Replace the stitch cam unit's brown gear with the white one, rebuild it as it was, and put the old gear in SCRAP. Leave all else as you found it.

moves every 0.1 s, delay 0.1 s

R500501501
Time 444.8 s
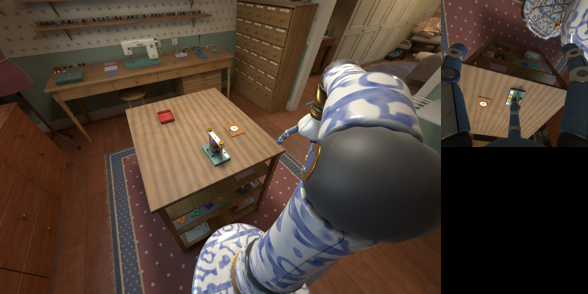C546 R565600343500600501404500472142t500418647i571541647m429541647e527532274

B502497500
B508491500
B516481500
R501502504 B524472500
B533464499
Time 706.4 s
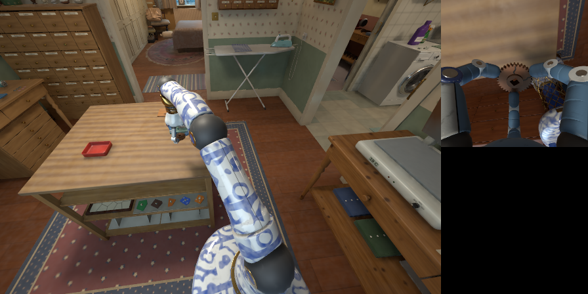C546 R448632400500600500581500441048t500469634i528515633m472515634e489569335

B490514489
B491513490
B492512492
B494510493
B495508494
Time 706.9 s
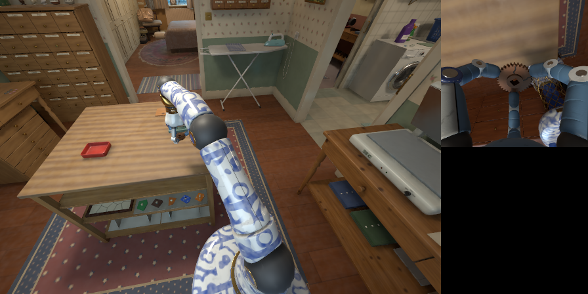C546 R448632400500600500581500441048t500469634i528515633m472515634e489569335

B496506495
B496504496
B498503498
hold
B503502503
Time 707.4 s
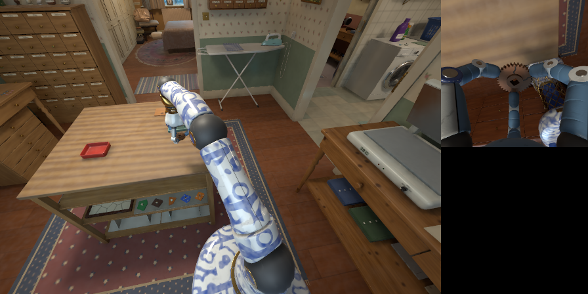C546 R448632400500600500581500441048t500469634i528515633m472515634e489569334

B507505507
B511509512
R497501504 B516514516
B520517521
B524521526
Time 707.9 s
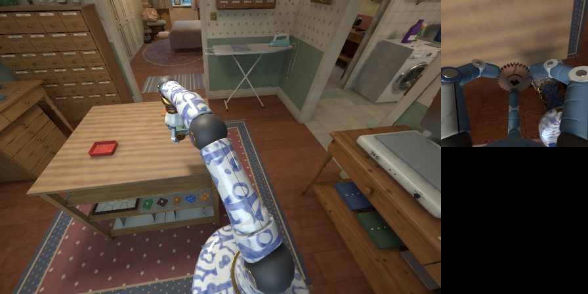C546 R448632400500600501581501441048t500469634i528515633m472515634e490569334

B528524530
B532528533
B535530537
B537533540
B540536543
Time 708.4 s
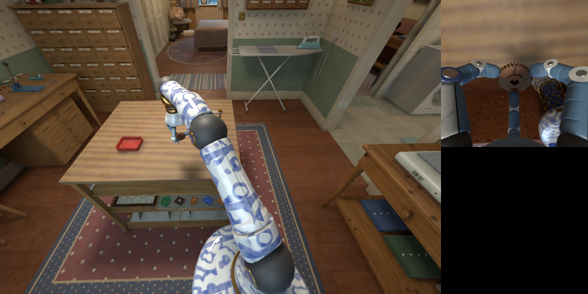C546 R448632400500600500581500441048t500469634i528515633m472515634e492570333

B542538545
B544539547
B545540549
B545541550
B546541550
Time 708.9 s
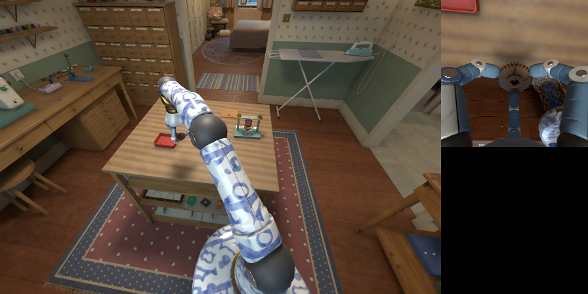C546 R448632400500600500581500441048t500469634i528515633m472515634e492569333

B546541550
B546542550
B545541549
B544539547
B542537545
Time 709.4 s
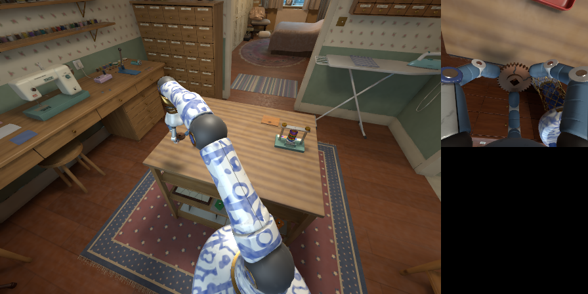C546 R448632400500600500581500441048t500469634i528515633m472515634e489570333

B541535544
B540532542
R502496493 B536530538
R502499496 B532528534
B527526530
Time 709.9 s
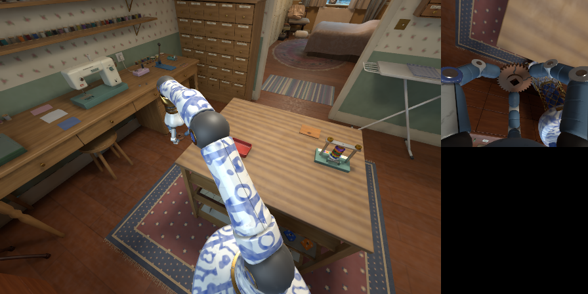C547 R449632396500600500581500441048t500469634i528515633m472515634e494565325

B524522526
B520518522
B517514517
B512511512
Ri496497499m504498498 B508507508
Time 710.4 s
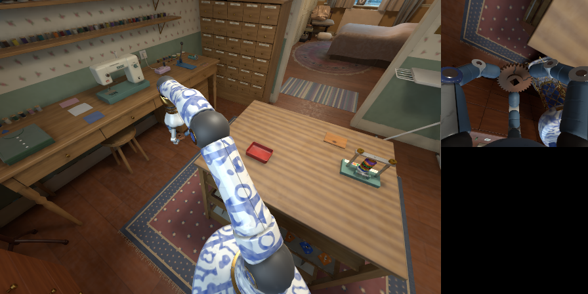C547 R449632395500600500581500441048t500469634i528515633m472515634e491565326

hold
hold
hold
hold
hold
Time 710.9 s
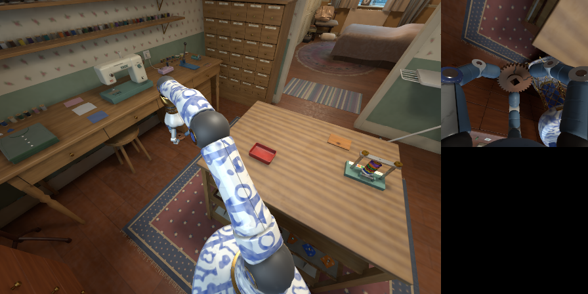C547 R449632395500600500581500441048t500469634i529516634m472515633e491565326

R505501500
R510501501
R516501502
R522501503
R529501503
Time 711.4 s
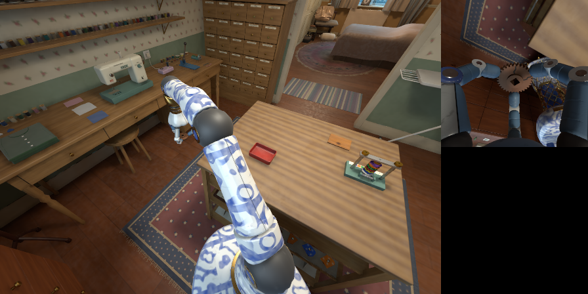C547 R454633396500600500581500441048t500469634i529516634m472515633e493563325

R534500504
R539500504
R541501505
R542501505
R542501505
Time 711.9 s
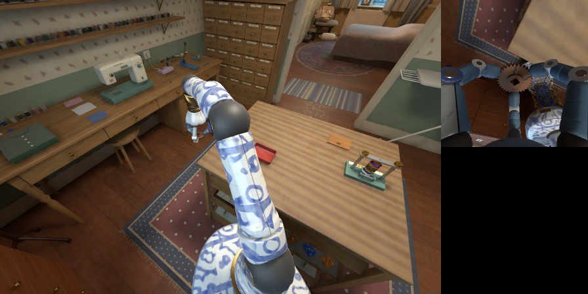C547 R473632398500600501581500441048t500469634i529516634m472515633e502557324

R543501505
R543500505
R543501505
R543501505
R543501506
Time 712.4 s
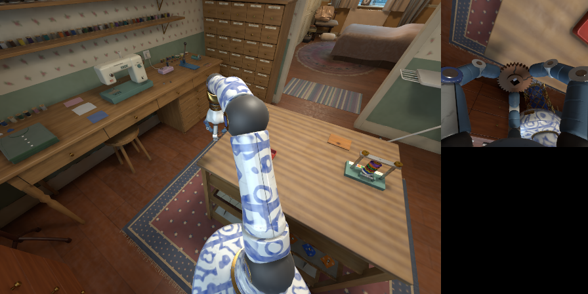C547 R496633401500600500581500441048t500469634i529516634m472515633e511554323

R542501506
R542501505
R542501505e521500503
R542501505e521502504
R544501506500499500500e519503504
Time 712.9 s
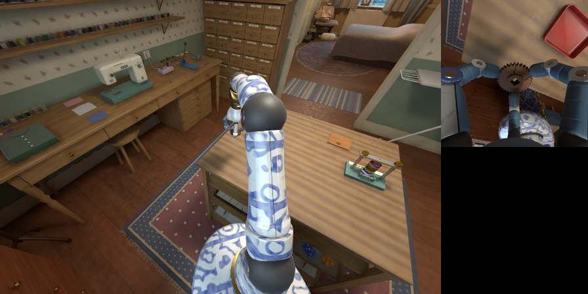C547 R520633404500600500581500441048t500469634i529516634m472515633e523554324

R542501505
R541503505500500500500
R541509505
R539515505
R535523504500500500500
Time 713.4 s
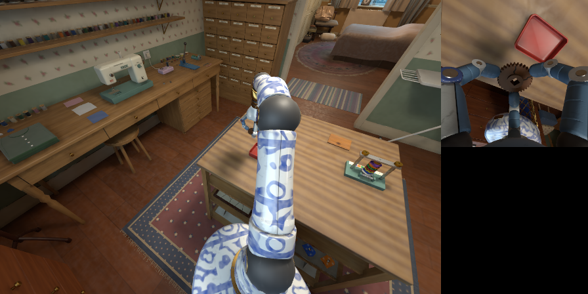C547 R540635407500600500581500442048t500469634i529516634m472515633e530556327

R529530503
R520535502i495497498m503497499
R512535502
R506531501
R503525500
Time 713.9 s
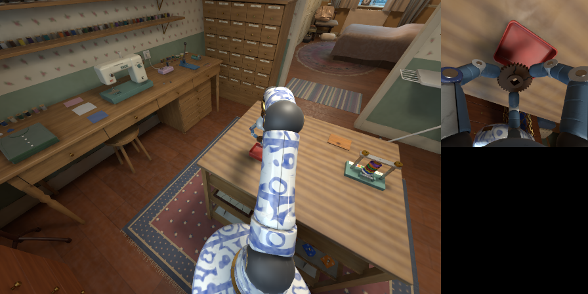C547 R552650408500600500581500442048t500469634i528516634m472515634e536563332

R501519499
R500514500
R499507500
hold
hold
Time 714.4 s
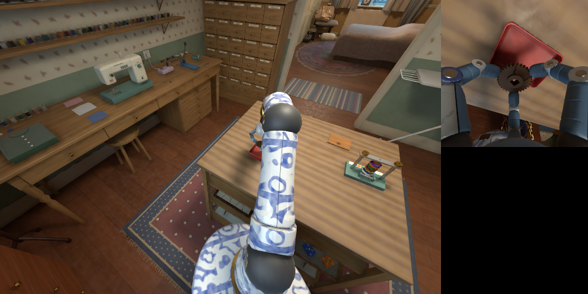C547 R552658408500600500581500442048t500469634i528516634m472515634e536565334

hold
R504504499499500499500
R508508497498500497500
R513513496496500494500
R516516495494501493500
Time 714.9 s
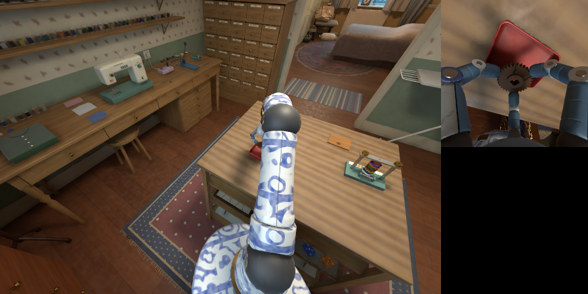C547 R554659407503600498581497442048t500469634i528516634m472515634e536566335

R514520495494501492500
R510522496494500492500
R504521499495500492500
R501520500496501493500
R499517500497500495500
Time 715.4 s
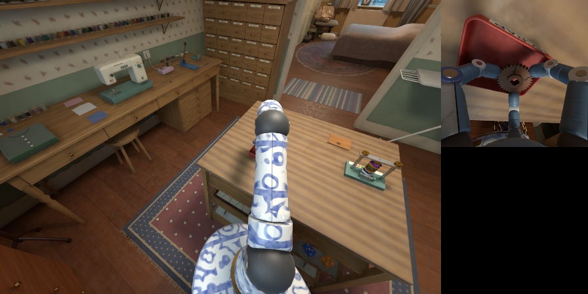C547 R560670405516598488579480442048t500469634i528516634m472515634e533574340

R500513500498500497500t500503499i497497499m502499499
R500507500499500498500t500501500i499499500m501500500
Rt500499501i500500501m500500501
Ri501501502m499500502
Rt500498503i502501503m498501503
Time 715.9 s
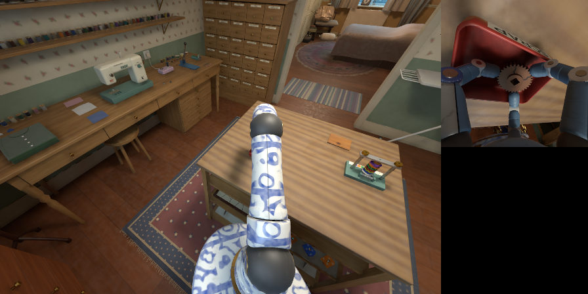C547 R560674405520597485578475442050t500468634i529516635m471516634e531579343

Rt500499501
Rt500498502
Rt500498501
Rm499501500
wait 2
R500494500500500501500
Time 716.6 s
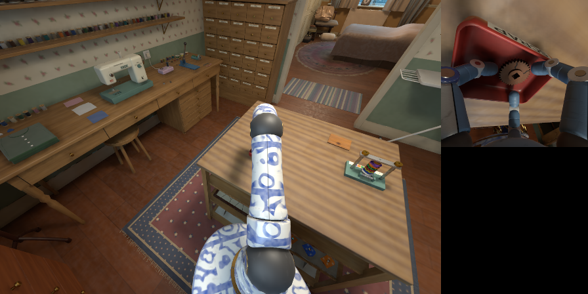C547 R560674405520597485578475442055t500465637i531517637m469517637e531579343

R500484500501500502500
R501471500503500503500i500501500
R501462499504500505500t500498502i502502502m498502503
R500454496504500506500t500493508i507505509m493504510e510470480
R499451492504500507500t500489509i511506509m490506509e510468476
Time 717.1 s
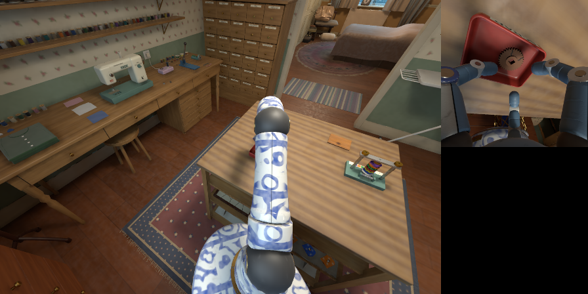C547 R560657405514599490579483442061t500462640i533519640m466519641e534568337

R497451484505500507500e507463469
R494455476504500507500i504502502
R492462470504500507500
R493470469503500506500t500498500
R494479475502501504500
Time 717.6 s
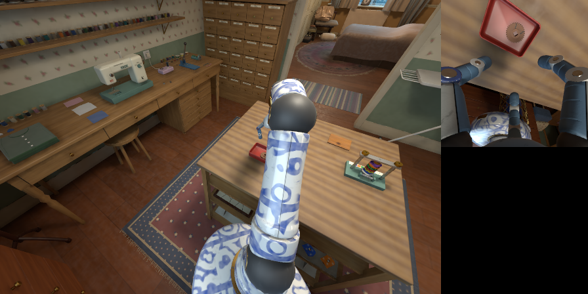C547 R557637394503600498581496441079t500453647i541524647m459524646e535553322

R496486483501501503500t500499500
R498494492
R499499497500500501500
hold
hold
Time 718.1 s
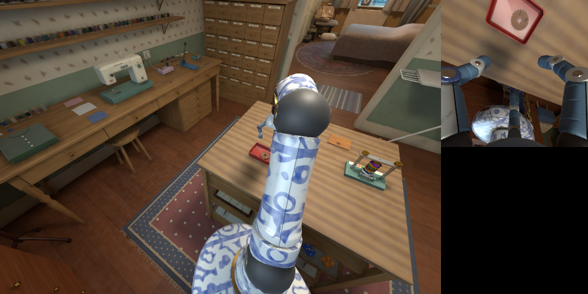C547 R555631388499600500580501440080t500452647i541524647m459524646e535546313

hold
hold
hold
hold
hold
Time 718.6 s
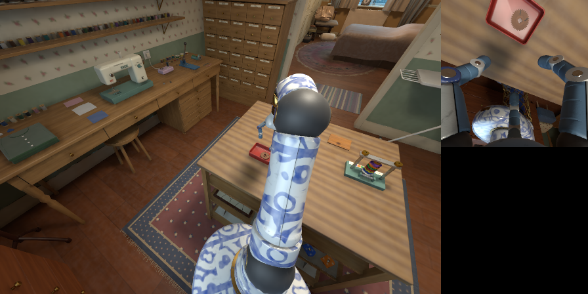C547 R555631388499600500580501440080t500452647i541524647m459524646e535546313

hold
hold
hold
hold
hold
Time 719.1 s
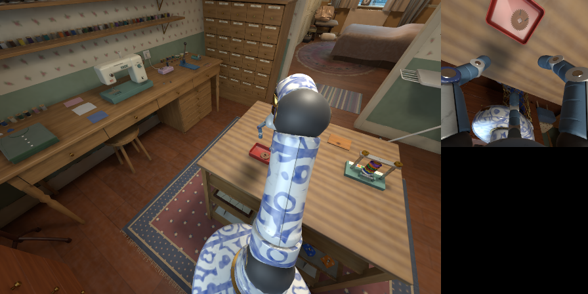C547 R555631388499600500580501440080t500452647i541524647m459524646e535546313

done
